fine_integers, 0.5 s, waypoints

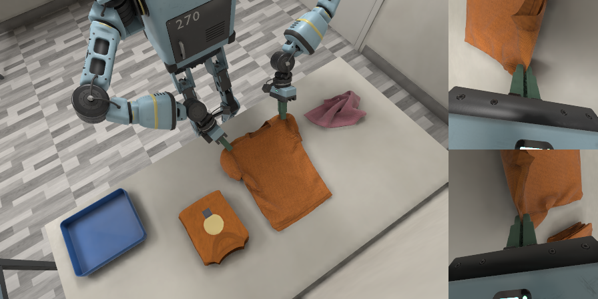R 473 -139 100, 53 28 -80, 84 -2 54, 2. L 475 115 100, 53 -27 -81, -84 0 -55, 3. Base. Camera 867 -329 999, -40 17 -90, 52 85 -7
47284,-13854,10038,19177,20457,8716,241,47521,11450,9980,-18931,20536,-8597,266,0,0,0

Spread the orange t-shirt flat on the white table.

40004,-13861,4610,19846,20939,8021,0,40244,11414,4394,-19533,21082,-7981,0,0,1,-2
